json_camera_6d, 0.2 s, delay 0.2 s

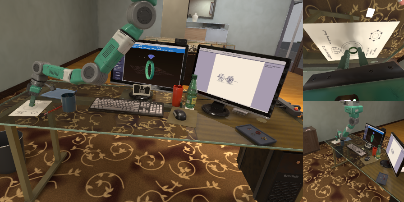R -697 13 1119, -41 88 25, 30 39 -87, 26. Base. Camera 528, 7 -92 -40
{"arm": {"position": [-0.697, 0.013, 1.119], "rotation": [0.860, 0.282, 0.426, 0.301, 0.393, -0.869], "gripper": 0.026}, "base": [0.000, 0.000, 0.000]}

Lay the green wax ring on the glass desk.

{"arm": {"position": [-0.698, 0.024, 1.124], "rotation": [0.862, 0.276, 0.426, 0.301, 0.398, -0.867], "gripper": 0.041}, "base": [0.000, 0.000, 0.000]}
